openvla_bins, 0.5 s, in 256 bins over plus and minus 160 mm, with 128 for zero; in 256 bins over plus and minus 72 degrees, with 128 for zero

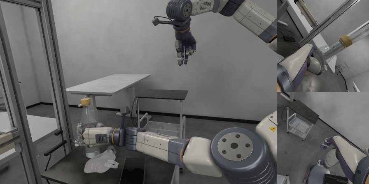R 195 -135 743, 5 97 24, 48 -23 84, 44, tips 15 17 124, 24 77 126, 6 76 125, -10 40 66, -21 39 59. L -208 129 658, -58 -18 79, 81 -19 55, 13, tips 15 -29 122, 20 -62 124, 5 -52 124, -12 -56 119, -28 -103 103. Base. Camera 1074, -6 -97 -24

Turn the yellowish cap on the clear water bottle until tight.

128 128 128 128 128 128 119 128 128 128 128 128 128 128 128 128 128 128 128 128 128 128 128 128 128 128 128 128 162 128 157 131 128 104 130 128 97 129 127 101 130 128 128 128 128 128 128
